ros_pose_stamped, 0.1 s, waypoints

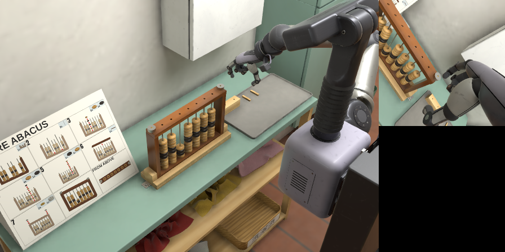R 401 -128 290, 1 0 -100, 98 21 1, 40, tips 13 3 97, 13 75 98, 5 36 62, -8 34 56. Base. Camera -277 762 1086, 54 -52 -66, -70 -71 0
pose: {position: {x: 0.4015, y: -0.1280, z: 0.2896}, orientation: {x: 0.630, y: 0.777, z: 0.004, w: 0.003}}
gripper: {position: 0.0401}
thumb: {thumb_x: 0.0127, thumb_y: 0.0031, thumb_z: 0.0971}
index: {index_x: 0.0126, index_y: 0.0754, index_z: 0.0984}
middle: {middle_x: 0.0054, middle_y: 0.0363, middle_z: 0.0619}
ring: {ring_x: -0.0084, ring_y: 0.0338, ring_z: 0.0556}
base: {forward: 0.0000, left: 0.0000, turn_left: 0.000}

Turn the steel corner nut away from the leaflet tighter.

pose: {position: {x: 0.3805, y: -0.1285, z: 0.2998}, orientation: {x: 0.645, y: 0.764, z: -0.001, w: 0.002}}
gripper: {position: 0.0389}
thumb: {thumb_x: 0.0122, thumb_y: 0.0034, thumb_z: 0.0964}
middle: {middle_x: 0.0054, middle_y: 0.0368, middle_z: 0.0614}
ring: {ring_x: -0.0084, ring_y: 0.0338, ring_z: 0.0557}
base: {forward: -0.0004, left: -0.0001, turn_left: 0.000}
